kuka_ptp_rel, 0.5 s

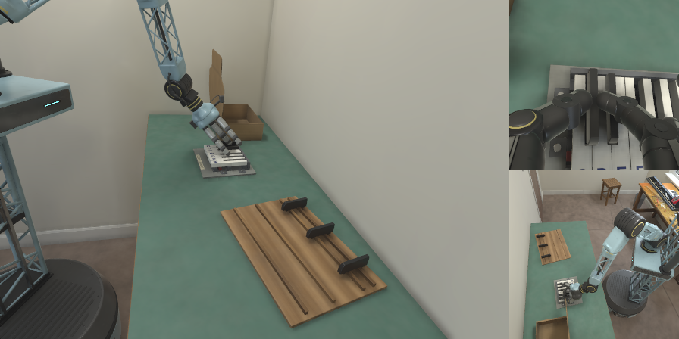R joints -48 48 5 113 52 -31 54, 603 520 70, 64 21 -74, 44 -89 13, 3, tips 0 -14 175, 30 96 176, 0 12 178, -30 94 176. Torso joints 579. Base. Camera 879 -593 555, -12 87 -47, 98 18 10

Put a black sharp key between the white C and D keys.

PTP_REL {A1 0.63, A2 0.46, A3 1.01, A4 0.89, A5 -2.76, A6 -2.66, A7 2.86}
GRIP(0.0)
